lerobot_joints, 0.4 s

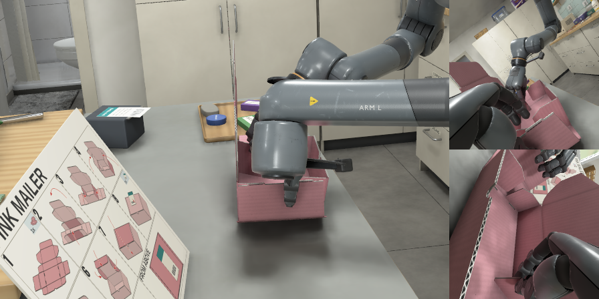R joints -3 29 -45 115 -9 -51 -6, 475 -92 841, 43 -29 -86, 58 81 2, 0, tips 16 41 123, 24 54 125, 6 54 123, -12 40 116. L joints 14 51 -24 95 115 -73 -83, 460 175 881, -4 -44 -89, 7 89 -45, 45, tips 17 -16 124, 26 -77 124, 6 -78 125, -15 -78 121. Torso joints 726. Base. Camera 586 1177 1321, -2 -94 -35, -100 5 -7
{"right_j1.pos": -3.2, "right_j2.pos": 29.5, "right_j3.pos": -45.3, "right_j4.pos": 115.2, "right_j5.pos": -9.4, "right_j6.pos": -50.6, "right_j7.pos": -5.7, "right_grip.pos": 0, "right_thumb_x.pos": 16.5, "right_thumb_y.pos": 40.6, "right_thumb_z.pos": 122.9, "right_index_x.pos": 24.1, "right_index_y.pos": 53.6, "right_index_z.pos": 124.6, "right_middle_x.pos": 5.6, "right_middle_y.pos": 54.2, "right_middle_z.pos": 123.2, "right_ring_x.pos": -12.0, "right_ring_y.pos": 39.7, "right_ring_z.pos": 115.7, "left_j1.pos": 14.2, "left_j2.pos": 51.0, "left_j3.pos": -23.7, "left_j4.pos": 95.1, "left_j5.pos": 115.2, "left_j6.pos": -73.0, "left_j7.pos": -82.9, "left_grip.pos": 47, "left_thumb_x.pos": 16.9, "left_thumb_y.pos": -16.0, "left_thumb_z.pos": 124.1, "left_index_x.pos": 26.3, "left_index_y.pos": -77.2, "left_index_z.pos": 124.5, "left_middle_x.pos": 5.6, "left_middle_y.pos": -77.7, "left_middle_z.pos": 124.7, "left_ring_x.pos": -15.4, "left_ring_y.pos": -77.8, "left_ring_z.pos": 120.7, "t1.pos": 726.0, "forward.pos": 0.0, "left.pos": 0.0, "turn_left.pos": 0.0}

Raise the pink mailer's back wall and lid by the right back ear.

{"right_j1.pos": -2.7, "right_j2.pos": 29.6, "right_j3.pos": -45.4, "right_j4.pos": 113.5, "right_j5.pos": -7.4, "right_j6.pos": -50.3, "right_j7.pos": -5.9, "right_grip.pos": 0, "right_thumb_x.pos": 21.3, "right_thumb_y.pos": 71.5, "right_thumb_z.pos": 107.0, "right_index_x.pos": 23.0, "right_index_y.pos": 35.1, "right_index_z.pos": 115.7, "right_middle_x.pos": 5.6, "right_middle_y.pos": 45.3, "right_middle_z.pos": 119.4, "right_ring_x.pos": -13.0, "right_ring_y.pos": 48.8, "right_ring_z.pos": 120.9, "left_j1.pos": 15.1, "left_j2.pos": 50.5, "left_j3.pos": -24.8, "left_j4.pos": 100.2, "left_j5.pos": 113.3, "left_j6.pos": -70.1, "left_j7.pos": -77.4, "left_grip.pos": 44, "left_thumb_x.pos": 16.9, "left_thumb_y.pos": -19.0, "left_thumb_z.pos": 123.0, "left_index_x.pos": 26.8, "left_index_y.pos": -77.3, "left_index_z.pos": 124.5, "left_middle_x.pos": 5.6, "left_middle_y.pos": -77.9, "left_middle_z.pos": 124.2, "left_ring_x.pos": -15.0, "left_ring_y.pos": -77.7, "left_ring_z.pos": 120.7, "t1.pos": 725.2, "forward.pos": 0.1, "left.pos": 0.0, "turn_left.pos": 0.0}
